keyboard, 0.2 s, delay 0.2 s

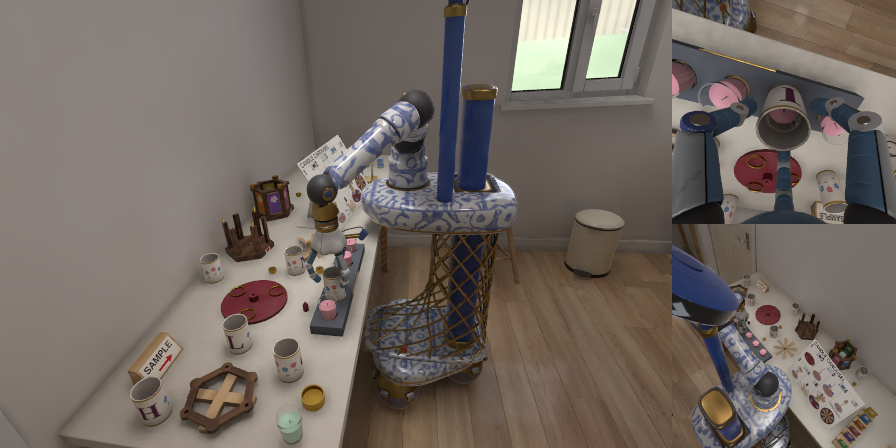R -54 575 817, 2 100 1, -44 2 -90, 69, tips 0 -43 147, 37 21 147, -37 21 147. Base. Camera 1491, -4 46 89, 100 8 0

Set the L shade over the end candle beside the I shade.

> a2 r20 w3 z5 middle -1 1 0
